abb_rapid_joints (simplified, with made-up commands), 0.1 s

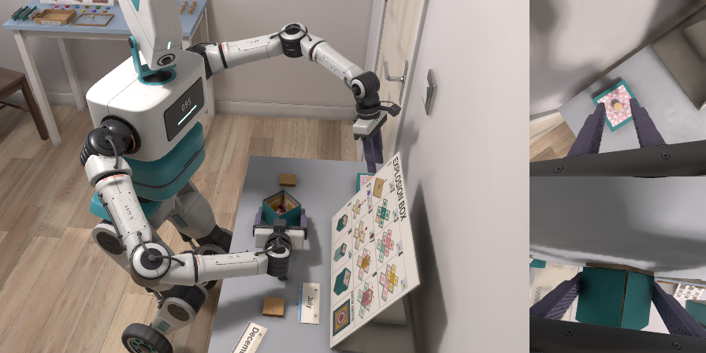R joints 57 37 -75 77 -39 67 -95, 434 -11 30, -30 90 -30, -95 -31 0, 110. L joints 104 30 -108 66 -80 72 -156, 645 221 102, 25 -5 -97, -18 -98 0, 42. Torso joints 285. Base. Camera 792 -973 1046, -30 70 -65, 92 39 -1
T_ROB_R: MoveAbsJ [57.5,37.2,-75.1,77.0,-38.5,67.4,-95.0], v10, fine, tool0;
T_ROB_R: g_MoveTo 110.5;
T_ROB_L: MoveAbsJ [104.5,30.4,-108.4,66.4,-80.0,71.7,-155.8], v10, fine, tool0;
T_ROB_L: g_MoveTo 41.8;
Set_torso [285.0];
Set_base [0.0,0.0,0.0];

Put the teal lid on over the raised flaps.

T_ROB_R: MoveAbsJ [57.5,37.2,-75.2,77.1,-38.7,67.3,-94.9], v10, fine, tool0;
T_ROB_R: g_MoveTo 107.8;
T_ROB_L: MoveAbsJ [103.0,30.6,-108.9,66.9,-81.2,69.9,-155.4], v150, fine, tool0;
Set_base [-0.2,0.0,0.0];
